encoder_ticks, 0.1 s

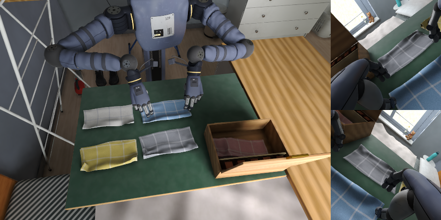R joints 84 62 -86 130 -129 71 -104, 491 -192 93, 4 12 -99, 100 0 4, 43, tips 15 18 125, 24 76 126, 6 76 125, -10 40 66, -21 39 60. L joints 72 25 -72 113 44 -85 68, 515 -11 95, 1 -11 -99, -97 25 -4, 43, tips 15 -18 124, 24 -76 126, 6 -76 126, -10 -40 66, -21 -39 59. Torso joints 577. Base. Camera 998 -274 799, -55 18 -82, 31 95 0
2998,2755,1066,3523,577,2857,861,43,15,18,125,24,76,126,6,76,125,-10,40,66,-21,39,60,2863,2334,1226,3334,2548,1084,2823,43,15,-18,124,24,-76,126,6,-76,126,-10,-40,66,-21,-39,59,577,0,0,2048

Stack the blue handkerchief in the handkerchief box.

2994,2766,1064,3526,579,2852,856,44,15,18,125,24,76,126,6,76,125,-10,40,66,-21,39,60,2857,2326,1222,3336,2540,1078,2836,44,15,-18,124,24,-76,126,6,-76,125,-10,-40,66,-21,-39,59,577,0,0,2048
